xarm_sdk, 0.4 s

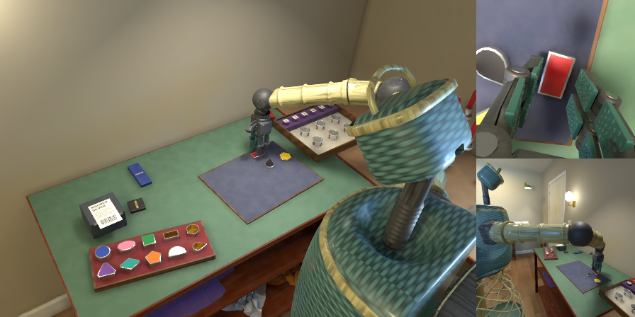R 825 -446 56, 0 1 -100, 98 -21 0, 38. Camera -117 576 1156, 55 -53 -65, -67 -75 4
arm.set_servo_cartesian([824.5, -446.3, 56.2, -179.9, -0.4, 78.1])
arm.set_gripper_position(291)

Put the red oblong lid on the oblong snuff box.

arm.set_servo_cartesian([823.9, -446.4, 47.8, -179.9, -0.3, 78.1])
